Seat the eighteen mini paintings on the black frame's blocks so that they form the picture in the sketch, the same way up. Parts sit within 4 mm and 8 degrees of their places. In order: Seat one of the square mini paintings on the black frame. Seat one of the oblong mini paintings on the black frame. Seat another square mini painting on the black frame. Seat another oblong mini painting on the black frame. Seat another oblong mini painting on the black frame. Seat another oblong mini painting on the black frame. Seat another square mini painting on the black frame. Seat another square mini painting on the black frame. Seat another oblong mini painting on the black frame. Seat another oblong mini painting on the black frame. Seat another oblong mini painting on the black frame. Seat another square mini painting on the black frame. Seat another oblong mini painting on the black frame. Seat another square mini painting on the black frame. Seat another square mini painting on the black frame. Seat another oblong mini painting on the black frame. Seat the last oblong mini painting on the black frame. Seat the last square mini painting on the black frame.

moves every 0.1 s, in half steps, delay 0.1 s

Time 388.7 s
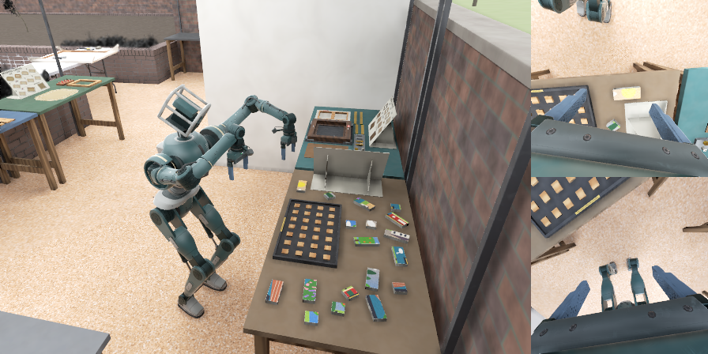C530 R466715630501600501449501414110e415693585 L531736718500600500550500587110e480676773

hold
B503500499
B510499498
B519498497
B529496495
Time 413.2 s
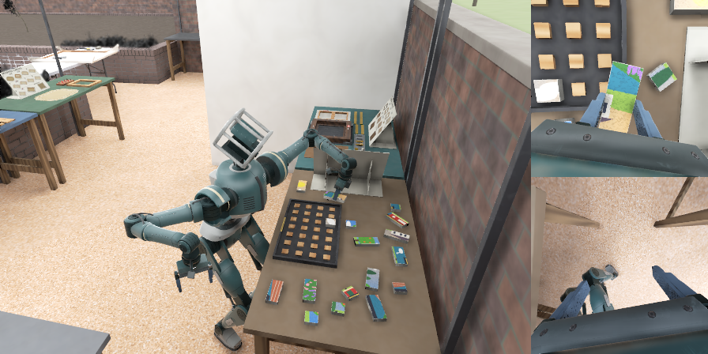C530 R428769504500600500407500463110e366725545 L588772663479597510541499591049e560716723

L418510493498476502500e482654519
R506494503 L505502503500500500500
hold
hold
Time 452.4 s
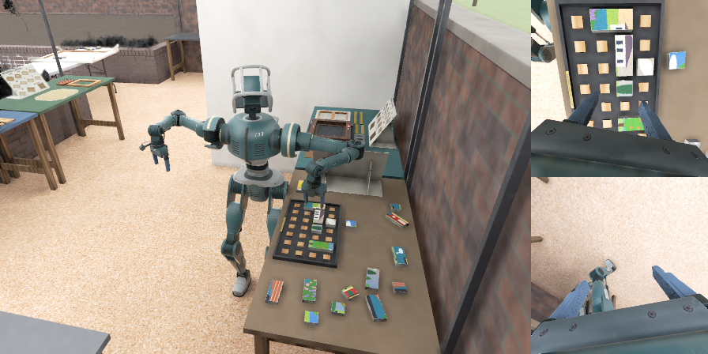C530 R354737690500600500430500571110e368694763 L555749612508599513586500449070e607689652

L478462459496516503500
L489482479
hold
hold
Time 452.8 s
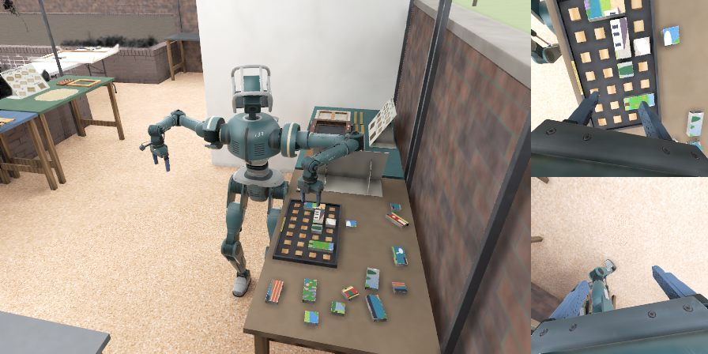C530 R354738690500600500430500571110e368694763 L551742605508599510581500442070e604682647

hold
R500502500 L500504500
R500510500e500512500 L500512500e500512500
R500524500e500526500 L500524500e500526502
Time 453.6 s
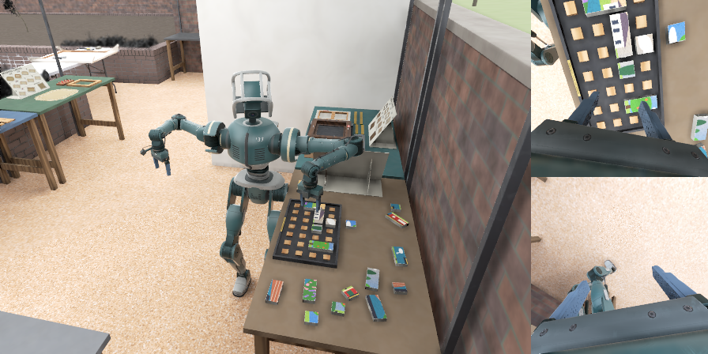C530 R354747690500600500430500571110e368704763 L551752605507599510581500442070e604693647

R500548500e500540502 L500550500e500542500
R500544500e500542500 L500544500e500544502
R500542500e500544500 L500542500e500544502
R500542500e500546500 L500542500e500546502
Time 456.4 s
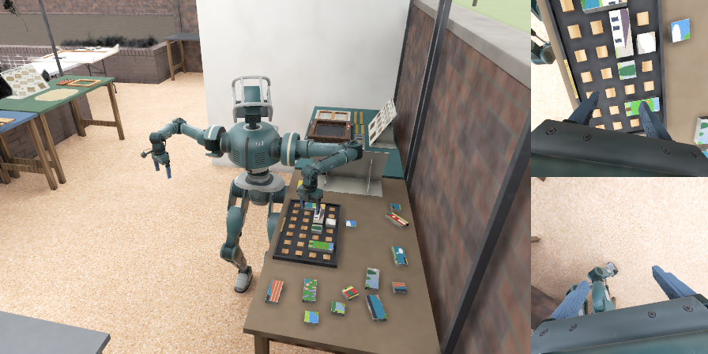C530 R354746690500600500430500571110e368704763 L551751605507599510581500442070e604693648

R500464500e500464500 L500464500e500464500
R500464500e500464500 L500464500e500464500
R500468500e500464500 L500468500e500466500
R500480500e502466502 L500478500e500468498
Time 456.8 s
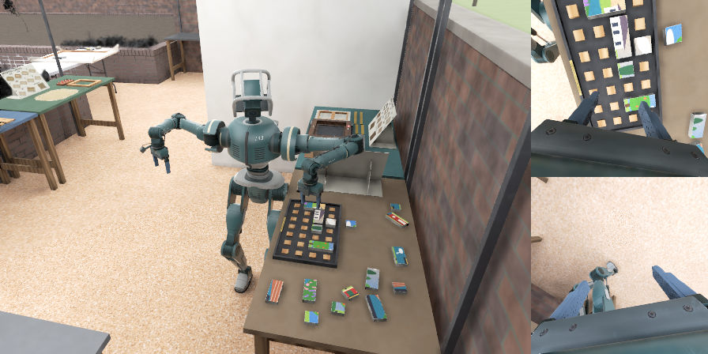C530 R354739690500600500430500571110e368697763 L551744605507599510581500442070e604685648

R500492500
hold
L500502500
hold
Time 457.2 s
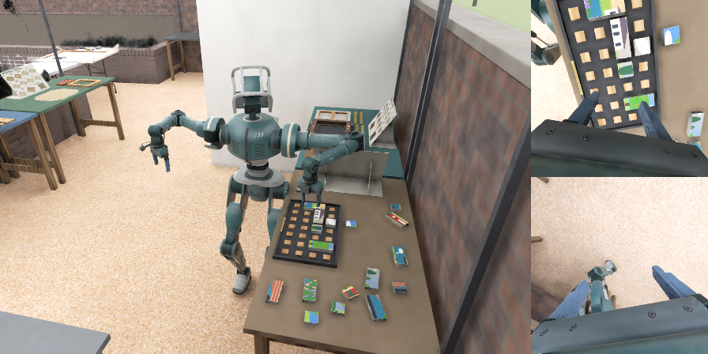C530 R354738690500600500430500571110e368694763 L551743605507599510581500442070e604683648

hold
L500478500
L500456500
L500432500
L504414501
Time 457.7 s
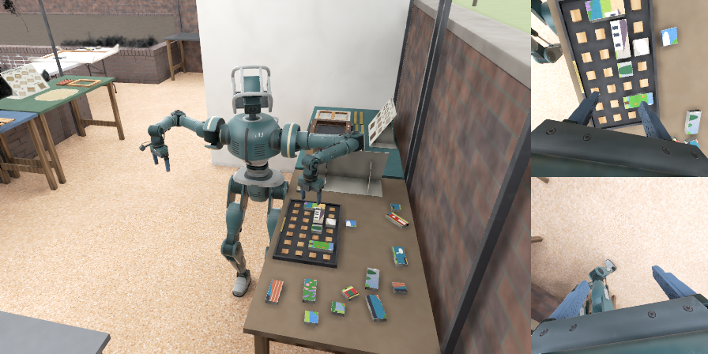C530 R354738690500600500430500571110e368694763 L551737605507599510581500442070e604681648

L517398506500496500500
L531396508500492500500
L536430509500490500500
L531468508500490500500
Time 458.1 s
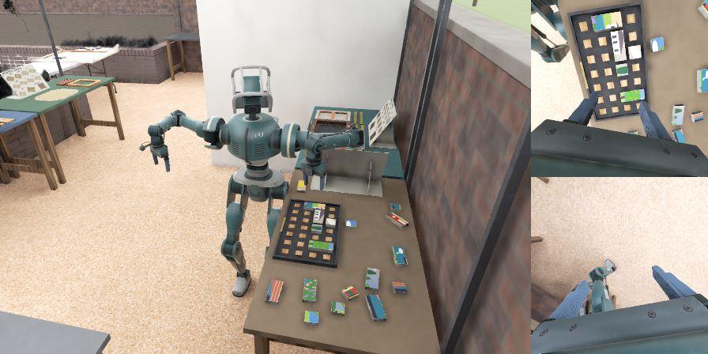C530 R354738690500600500430500571110e368694763 L555715606506599509583500445070e605679651

L529486506500490500500
L531486506500492500500
L531486506500492500500e509504521
L529486506498492500500e508488529
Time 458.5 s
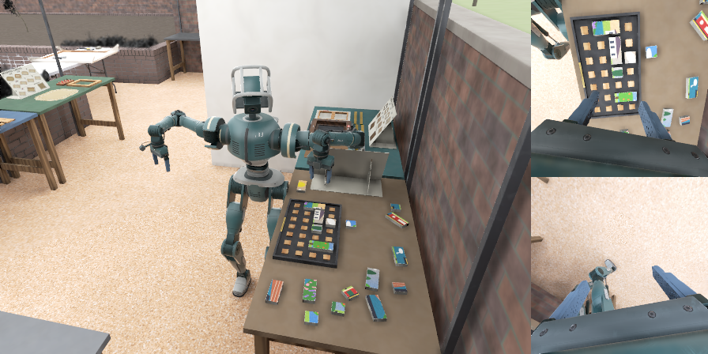C530 R354738690500600500430500571110e368694763 L562712608505599510587500450070e607683654

L529486508498492500500e506484531
L534490509500490500500e506490529
L540494509500488500500e509496533
L544498508498488500500e507492539
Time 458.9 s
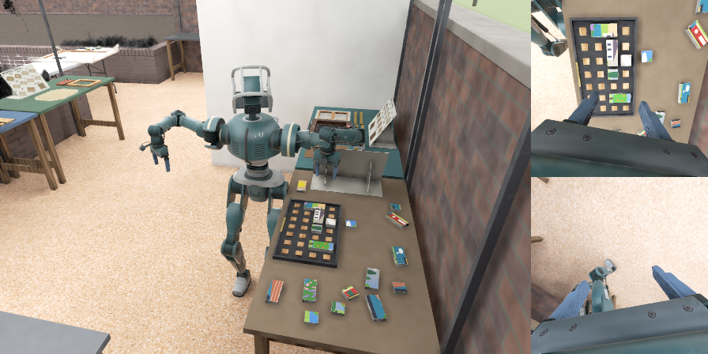C530 R354738690500600500430500571110e368694763 L569709609504599509590501456070e609681661

L544500510498488500500e505476548
L544500512500488500500e499460553
L546500512500486500500e496454557
L571502516498480500500e484434575
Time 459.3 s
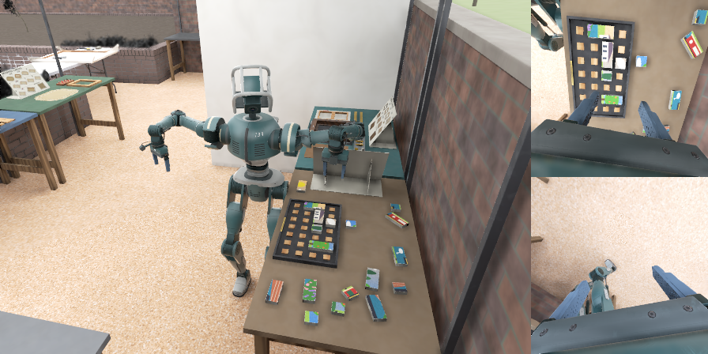C530 R354738690500600500430500571110e368694763 L578709611502600509594501465070e609674673

L602500524498472500500e474422588
L621498528496466501500e476448576
L625498527496464501500e487480554
L627500527496464499500
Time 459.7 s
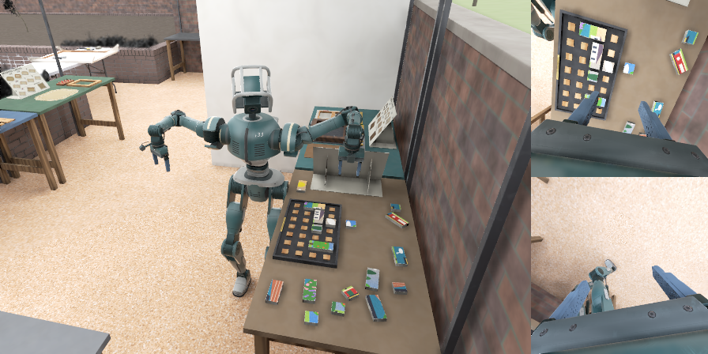C530 R354738690501600500430500571110e368694763 L601709617500600507599501486070e605663688

L627502527496466499500
L625502527496466499500
L625500525498464498500
L625500525498464498500
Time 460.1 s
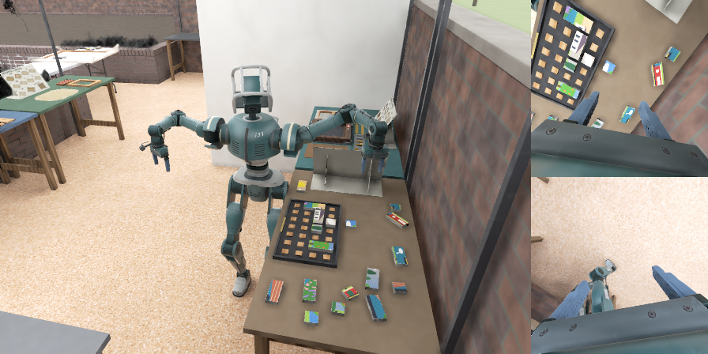C530 R354738690500600500430500571110e368694763 L628709623499600503599501513070e605664691

L625502525498466498500
L625512525498466498500
L622526523498466498500
L604556520497472496500
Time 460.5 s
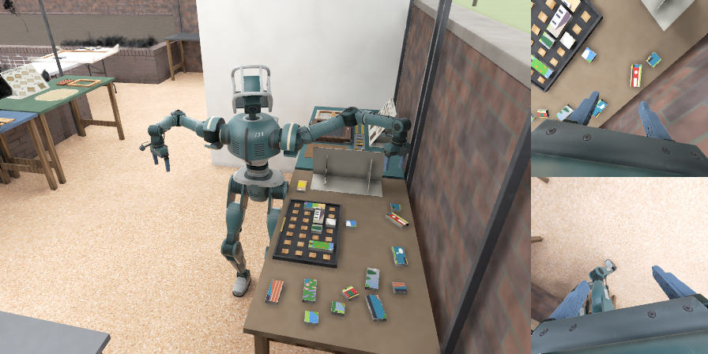C530 R354738690501600500430500571110e368694763 L655711629498600501592501538070e608669683

L577588514498478498500
L545614506500486498500e513546480
L518628498e510538497
L501632496
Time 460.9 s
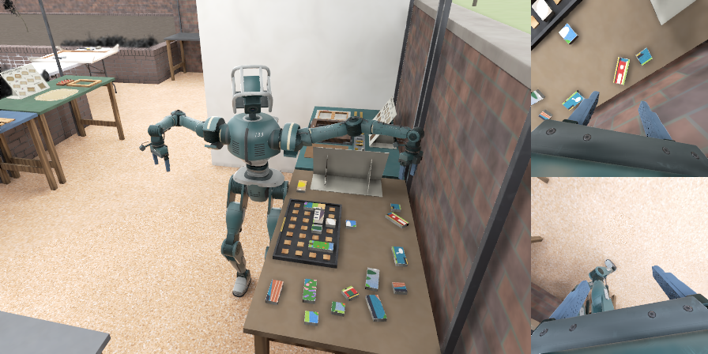C530 R354738690500600500430500571110e368694763 L670730632499600500586501551070e611678678

L497632496500500500500
L497630496
L497628496
L498618500
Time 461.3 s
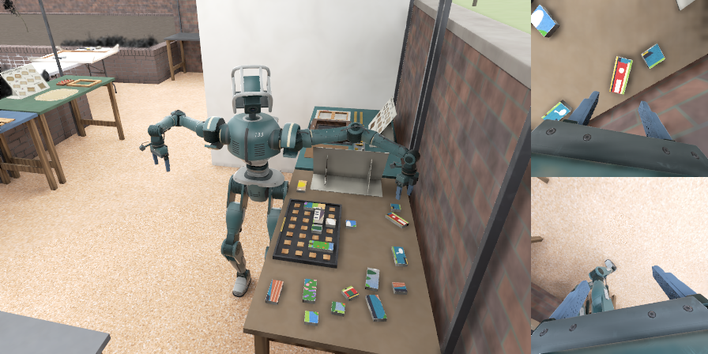C530 R354738690500600500430500571110e368694763 L670759631499600500586501551070e612687675

L498606500500500500500
L500586502
L500564502
L500536502
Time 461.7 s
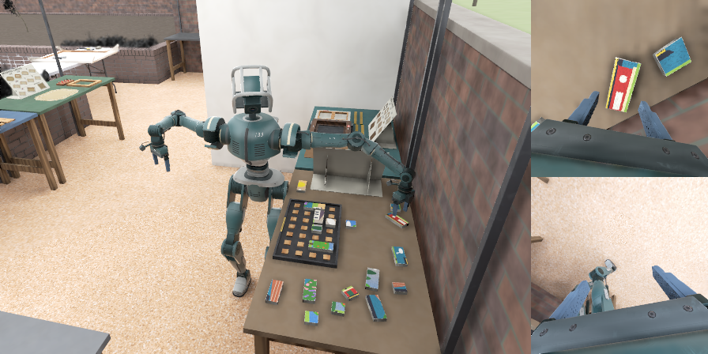C530 R354738690500600500430500571110e368694763 L670780631499600500586501550070e612695667

hold
hold
L500500500
hold
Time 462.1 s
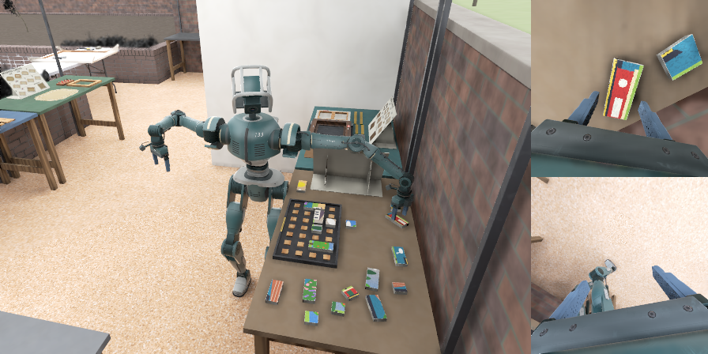C530 R354738690500600500430500571110e368694763 L670783631500600500586500550070e611695666

hold
L498516502500498500500
L496532503
L496532501
L500524502
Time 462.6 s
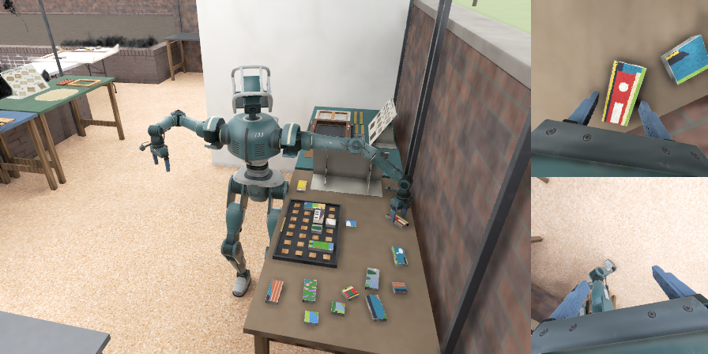C530 R354738690500600500430500571110e368694763 L669788632500600500586500551070e611697663

hold
L500504500
hold
L500500500500500500473
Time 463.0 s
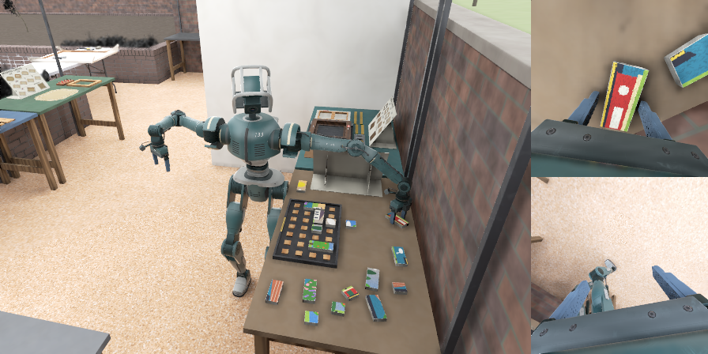C530 R354738690500600500430500571110e368694763 L669789632500600499586500551070e610698662

hold
hold
hold
hold
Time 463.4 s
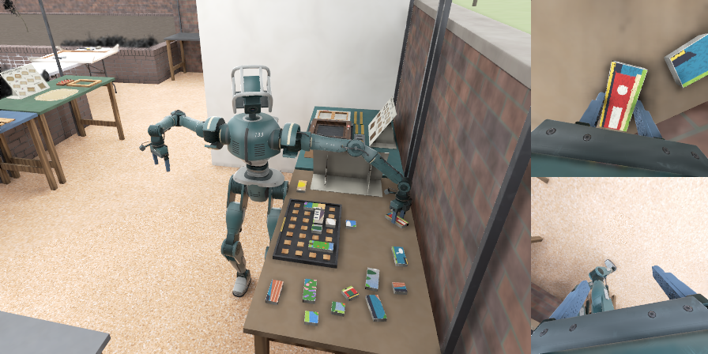C530 R354738690500600500430500571110e368694763 L669789632500600499586500551049e610698662

hold
L500500500500500500492
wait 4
L500480500
L500456500
L496430501500502502500
L486418498500504502500
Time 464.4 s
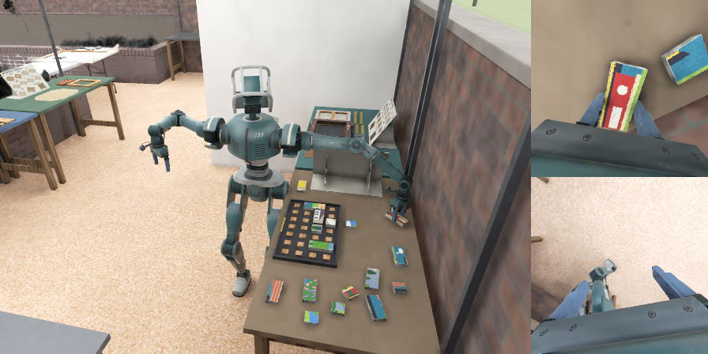C530 R354738690500600500430500571110e368694763 L669783632500600500586500551049e612694669

L454430490500508500500
L419450481500514498500
L391472475500520500500e493446551
L377490473500522502500
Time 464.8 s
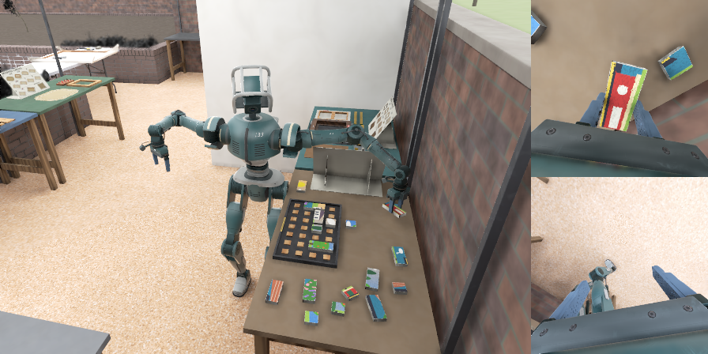C530 R354738690500600500430500571110e368694763 L657770629501600500590500544049e612682682

L371500472500522502500
L367500474500522502500
L367500476500524502500
L367500476500524502500
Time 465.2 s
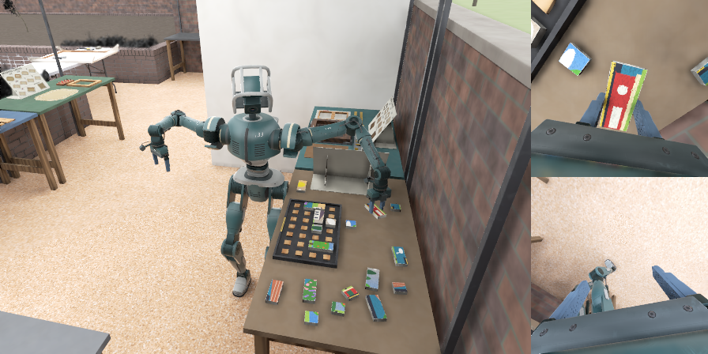C530 R354738690500600500430500571110e368694763 L629769623500600500596500528049e610676686

L370502478500524502500
L368502480500522502500
L367500486500522502500
L368500492500524502500e506520473
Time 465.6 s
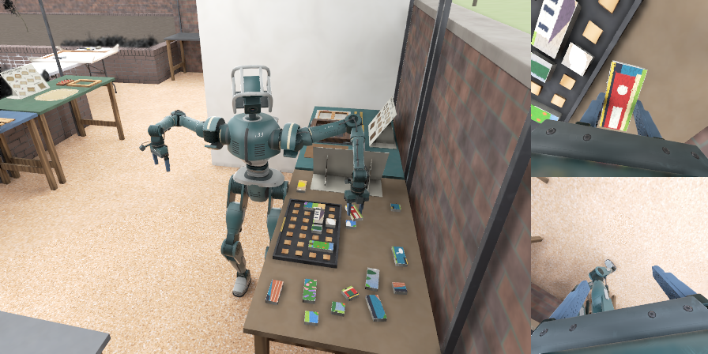C530 R354738690500600500430500571110e368694763 L601769619500600500599500511049e610676682

L368500498500524500500e507528467
L369500504500524500500e506532457
L370500512500522502500e503538447
L371500518500522502500e502546439
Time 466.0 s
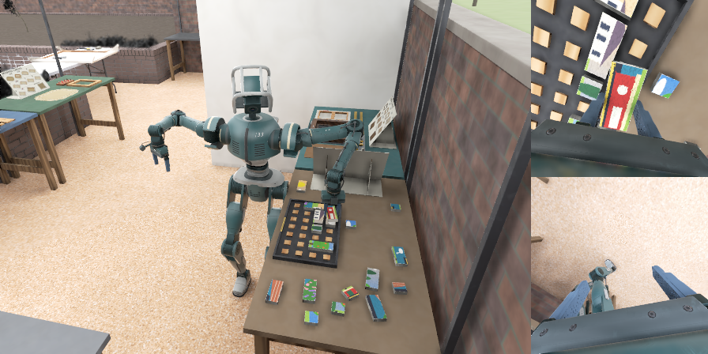C530 R354738690500600500430500571110e368694763 L572769619500600500600500493049e611683673

L383510518500520500500e496554428
L401526516500518500500e490560425
L435540511500512502500e488552443
L469548506500506502500
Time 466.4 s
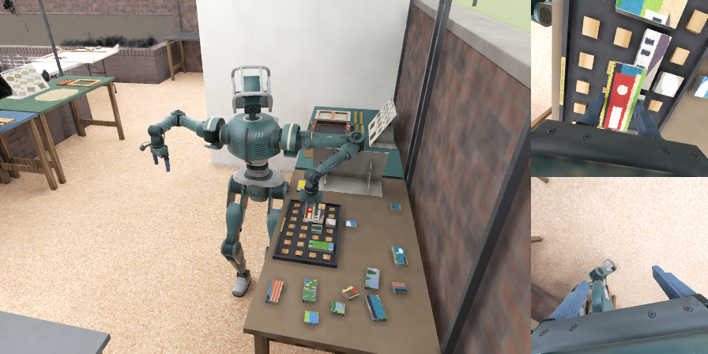C530 R354738690500600500430500571110e368694763 L549773623500600500598500479049e610695658

L490538503
L498516500
hold
hold
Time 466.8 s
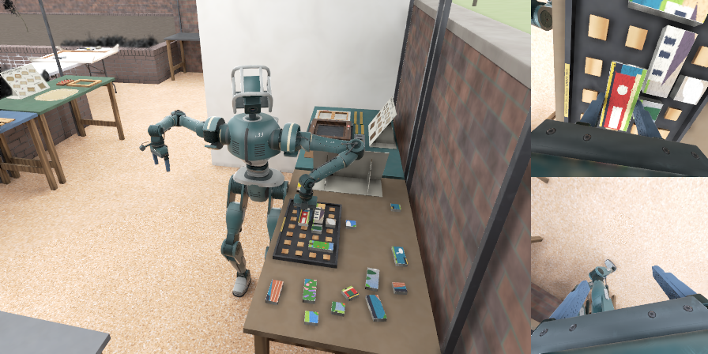C530 R354738690500600500430500571110e368694763 L546779623499600500597500478049e609697656

hold
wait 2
L502520500
L506538501
L504538501
